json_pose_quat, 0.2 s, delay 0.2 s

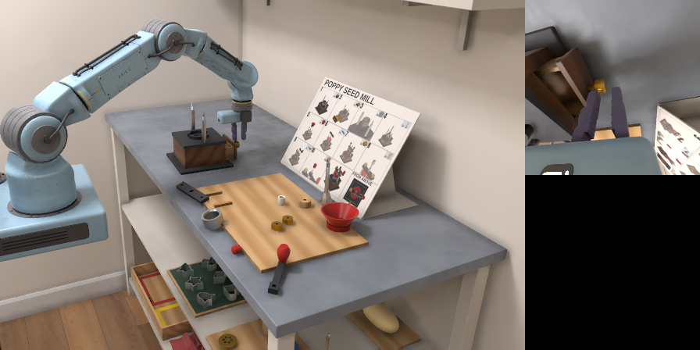R 682 231 68, 0 0 -100, 100 -3 0, 19. Camera 16 -1249 644, 41 82 -40, 90 -44 2
{"arm": {"position": [0.682, 0.231, 0.068], "rotation": [0.000, 0.718, 0.696, -0.002], "gripper": 0.019}}

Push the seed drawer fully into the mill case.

{"arm": {"position": [0.666, 0.232, 0.063], "rotation": [0.001, 0.718, 0.696, 0.000]}}
